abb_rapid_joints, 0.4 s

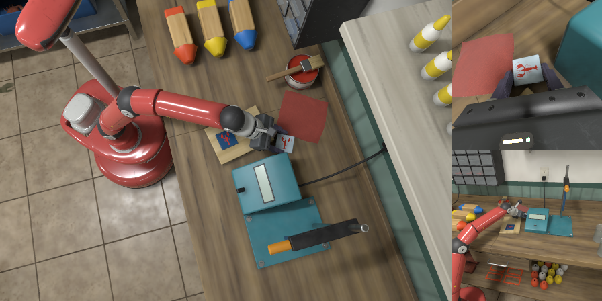R joints -27 25 -15 58 12 48 173, 729 221 876, 73 25 -64, 32 -95 -1, 59. Torso joints 174. Camera 704 -98 1866, -12 19 -97, 87 50 -1
MoveAbsJ [-26.6,25.4,-15.1,57.7,12.3,47.5,173.3], vmax, fine, tool0;
g_MoveTo 58.9;
Set_torso [174.3];

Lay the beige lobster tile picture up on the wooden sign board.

MoveAbsJ [-23.8,26.3,-13.3,49.4,14.6,55.6,169.7], vmax, fine, tool0;
g_MoveTo 49.0;
